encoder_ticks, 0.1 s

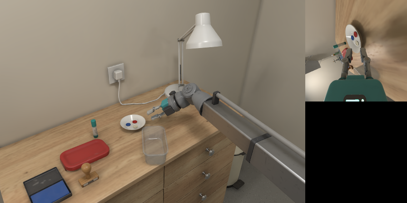R joints 57 225 208 51 -64 -161, 714 -758 960, 82 1 -57, -57 -2 -82, 20. Torso joints 570. Camera 601 68 1549, 11 -84 -53, -99 -13 -1
2691,225,208,2627,1323,219,20,570

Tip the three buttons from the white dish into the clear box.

2691,225,208,2628,1323,218,20,569
